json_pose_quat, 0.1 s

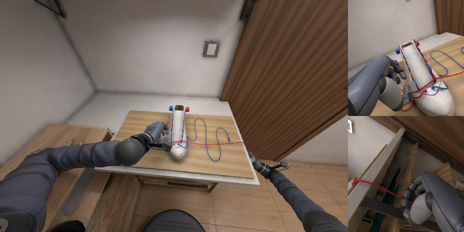R 490 -330 750, 1 99 14, 99 0 -10, 0, tips 18 37 106, 19 53 108, 7 44 67, -10 42 59, -22 40 54. L 436 62 952, 29 -34 -89, -95 -1 -30, 5, tips 17 -33 106, 18 -62 108, 7 -43 74, -10 -40 66, -21 -39 60. Base. Camera 132 7 1385, 71 6 -70, 8 -100 0
{"right": {"position": [0.490, -0.330, 0.750], "rotation": [0.557, -0.492, -0.436, -0.508], "gripper": 0.000, "thumb": [0.018, 0.037, 0.106], "index": [0.019, 0.053, 0.108], "middle": [0.007, 0.044, 0.067], "ring": [-0.010, 0.042, 0.059], "little": [-0.022, 0.040, 0.054]}, "left": {"position": [0.436, 0.062, 0.952], "rotation": [0.015, 0.673, -0.702, 0.230], "gripper": 0.005, "thumb": [0.017, -0.033, 0.106], "index": [0.018, -0.062, 0.108], "middle": [0.007, -0.043, 0.074], "ring": [-0.010, -0.040, 0.066], "little": [-0.021, -0.039, 0.060]}, "base": [0.000, 0.000, 0.000]}

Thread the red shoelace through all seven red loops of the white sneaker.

{"right": {"position": [0.490, -0.336, 0.753], "rotation": [0.533, -0.514, -0.461, -0.490], "gripper": 0.001, "thumb": [0.017, 0.040, 0.105], "index": [0.019, 0.050, 0.107], "little": [-0.021, 0.040, 0.054]}, "left": {"middle": [0.007, -0.044, 0.074], "ring": [-0.010, -0.040, 0.065]}}
